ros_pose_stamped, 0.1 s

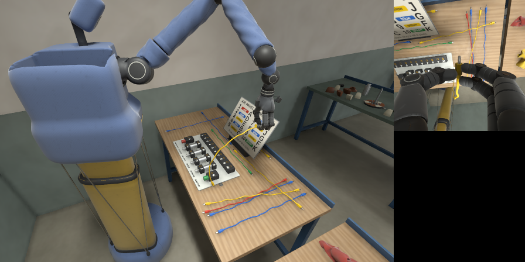R -155 -848 1282, 0 1 -100, -99 -14 0, 5, tips 0 -16 159, 15 12 160, -15 10 160. Base. Camera -976 -467 1847, 82 -5 -57, -8 -100 -2
pose: {position: {x: -0.1555, y: -0.8478, z: 1.2820}, orientation: {x: -0.756, y: 0.654, z: 0.005, w: 0.003}}
gripper: {position: 0.0047}
thumb: {thumb_x: 0.0000, thumb_y: -0.0161, thumb_z: 0.1587}
index: {index_x: 0.0152, index_y: 0.0123, index_z: 0.1603}
middle: {middle_x: -0.0152, middle_y: 0.0099, middle_z: 0.1602}
base: {forward: 0.0000, left: 0.0000, turn_left: 0.000}

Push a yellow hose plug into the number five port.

pose: {position: {x: -0.1402, y: -0.8920, z: 1.2417}, orientation: {x: -0.779, y: 0.627, z: 0.003, w: 0.000}}
gripper: {position: 0.0000}
thumb: {thumb_x: 0.0000, thumb_y: -0.0078, thumb_z: 0.1536}
index: {index_x: 0.0152, index_y: 0.0044, index_z: 0.1563}
middle: {middle_x: -0.0152, middle_y: 0.0031, middle_z: 0.1560}
base: {forward: 0.0000, left: 0.0001, turn_left: 0.000}
